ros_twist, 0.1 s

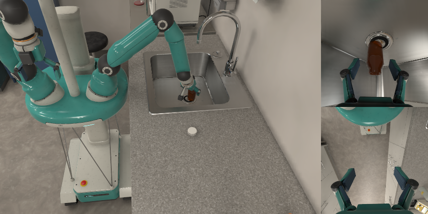R 371 15 1231, 0 0 -100, 0 100 0, 96. L 10 633 815, -41 33 -85, -63 -77 0, 76. Camera 1047 334 1741, -70 8 -71, 11 99 1

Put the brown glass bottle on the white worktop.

right_twist: {linear: {x: 0.000, y: 0.000, z: 0.000}, angular: {x: 0.00, y: 0.00, z: 0.00}}
right_gripper: {position: 0.096}
left_twist: {linear: {x: -0.042, y: 0.035, z: -0.090}, angular: {x: 0.00, y: 0.00, z: 0.00}}
left_gripper: {position: 0.076}
